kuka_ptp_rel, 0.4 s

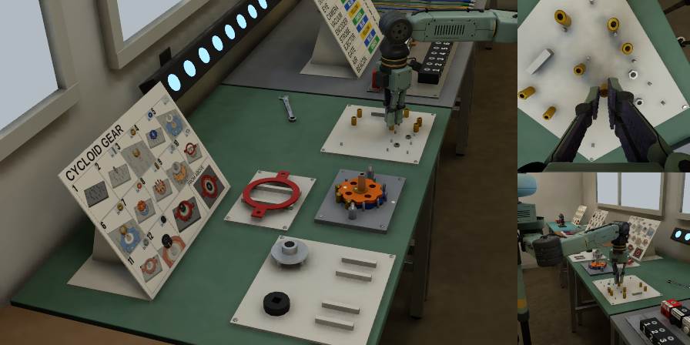R joints 105 93 -82 117 96 -95 -22, 524 -314 47, 0 0 -100, -56 83 0, 11. Torso joints 568. Base. Camera 679 1383 912, 10 -85 -52, -99 -8 -6

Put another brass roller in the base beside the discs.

PTP_REL {A1 -1.34, A2 4.57, A3 7.19, A4 -1.58, A5 7.21, A6 -4.55, A7 1.51}
GRIP(7.8)
